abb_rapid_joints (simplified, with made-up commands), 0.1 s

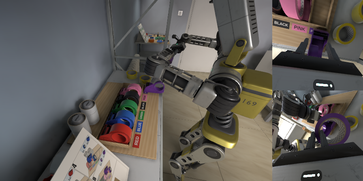R joints 108 82 -101 102 151 -69 -47, 408 -251 260, 11 88 -46, 88 -31 -37, 17. L joints 99 -2 -98 85 79 -91 112, 456 -59 130, 34 16 -93, 42 -91 0, 60. Torso joints 449. Base. Camera 115 680 605, 45 -67 -59, -83 -56 1
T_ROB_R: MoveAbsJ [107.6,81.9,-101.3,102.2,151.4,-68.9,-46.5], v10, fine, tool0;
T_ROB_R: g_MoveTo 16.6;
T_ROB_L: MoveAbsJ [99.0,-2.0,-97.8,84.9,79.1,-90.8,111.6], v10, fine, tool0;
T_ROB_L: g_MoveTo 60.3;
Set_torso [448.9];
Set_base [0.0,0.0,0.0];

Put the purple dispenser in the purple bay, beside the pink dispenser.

T_ROB_R: MoveAbsJ [107.6,81.9,-101.3,102.2,151.4,-68.8,-46.6], v10, fine, tool0;
T_ROB_R: g_MoveTo 0.0;
T_ROB_L: MoveAbsJ [98.4,-1.8,-98.2,84.8,78.5,-90.1,111.0], v30, fine, tool0;
